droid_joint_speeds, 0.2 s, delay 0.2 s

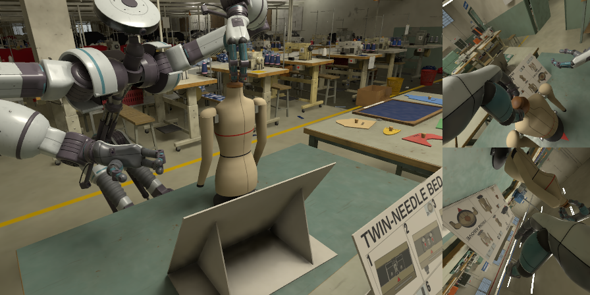R joints 69 104 -67 142 -55 -43 44, 601 -421 264, 91 -42 3, 42 91 0, 71, tips 22 12 153, 30 103 154, 6 103 154. L joints 149 35 -88 108 99 -66 29, 660 -55 455, -1 0 -100, -65 76 1, 37, tips 22 -29 153, 30 -87 155, 5 -87 154. Torso joints 333. Base. Camera 1141 -865 593, -52 77 -38, 84 54 -3

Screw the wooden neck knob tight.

[-0.01, 0.01, -0.02, 0.00, -0.03, -0.02, 0.02, 0.41, 0.000, 0.000, 0.000, 0.000, 0.000, 0.000, 0.000, 0.000, 0.000, -0.02, -0.33, 0.11, 0.07, -0.49, -1.09, 1.92, 0.69, 0.000, 0.000, 0.000, 0.000, 0.000, 0.000, 0.000, 0.000, 0.000, 0.008, 0.000, 0.000, 0.00]
